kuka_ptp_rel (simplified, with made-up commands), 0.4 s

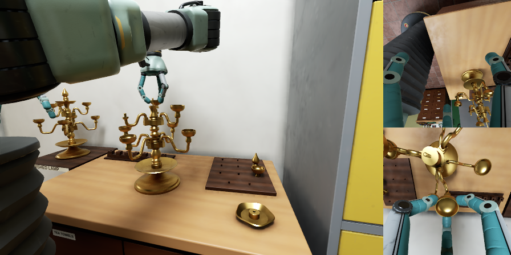R joints 109 40 -91 79 -126 133 126, 545 -281 1184, -4 -1 -100, 70 71 -3, 38, tips 0 -28 146, 23 13 146, -23 13 146. L joints 89 30 -64 106 -116 125 40, 430 73 1153, -14 -28 -95, 99 4 -15, 142, tips 0 82 147, 71 -41 147, -71 -41 147. Torso joints 428. Base. Camera -133 -395 1198, 98 -2 -18, -3 -100 -2

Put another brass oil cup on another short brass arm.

R: PTP_REL {A1 -1.50, A2 0.54, A3 0.68, A4 1.22, A5 -0.18, A6 -1.11, A7 1.34}
R: GRIP(22.2)
R: SET_index({index_x 0.4, index_y -0.8, index_z 1.0})
